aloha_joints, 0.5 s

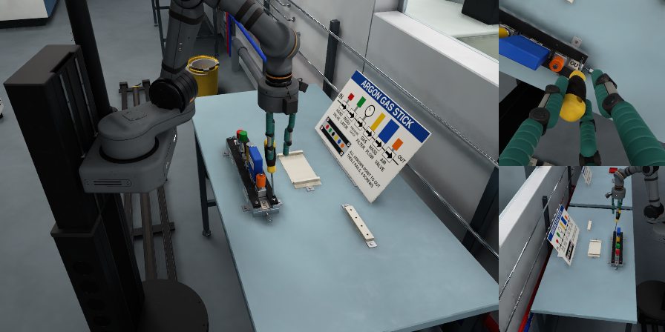R joints -45 63 9 117 -17 63 59, 447 20 219, 1 0 -100, 100 -8 1, 37. Torso joints 788. Base. Camera 384 -911 846, -1 81 -59, 100 1 0
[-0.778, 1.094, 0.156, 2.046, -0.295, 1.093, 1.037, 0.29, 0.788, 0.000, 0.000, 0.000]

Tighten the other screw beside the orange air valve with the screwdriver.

[-0.865, 1.215, 0.202, 1.996, -0.291, 1.096, 2.181, 0.22, 0.788, 0.000, 0.000, 0.000]
